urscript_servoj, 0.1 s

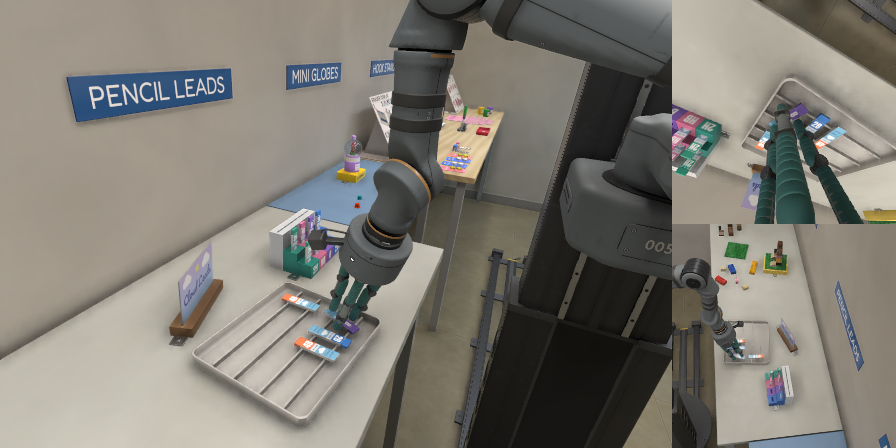R joints 4 99 62 119 15 -24 97, 115 -397 853, -13 -32 -94, 35 87 -34, 30. Torso joints 881. Base. Camera 639 -190 1293, -83 -36 -43, -43 90 5
servoj([0.0640, 1.7242, 1.0755, 2.0838, 0.2594, -0.4226, 1.6843])
rq_move(195)
set_torso([0.881])
set_base([0.000, 0.000, 0.0000])

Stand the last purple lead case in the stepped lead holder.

servoj([0.0649, 1.7301, 1.0856, 2.0781, 0.2509, -0.4293, 1.6893])
